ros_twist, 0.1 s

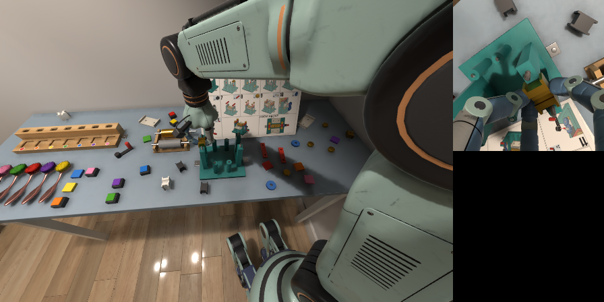R 404 137 133, -3 -4 -100, 98 21 -4, 15, tips 0 -7 146, 29 16 146, -5 4 147. Base. Camera 77 185 507, 57 -20 -80, -34 -94 0

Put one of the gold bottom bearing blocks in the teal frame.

twist: {linear: {x: 0.001, y: 0.000, z: -0.064}, angular: {x: 0.00, y: 0.00, z: 0.00}}
gripper: {position: 0.000}
thumb: {thumb_x: 0.000, thumb_y: 0.000, thumb_z: 0.000}
index: {index_x: 0.000, index_y: 0.000, index_z: 0.000}
middle: {middle_x: 0.000, middle_y: 0.000, middle_z: 0.000}
cmd_vel: {linear: {x: 0.000, y: 0.000}, angular: {z: 0.00}}
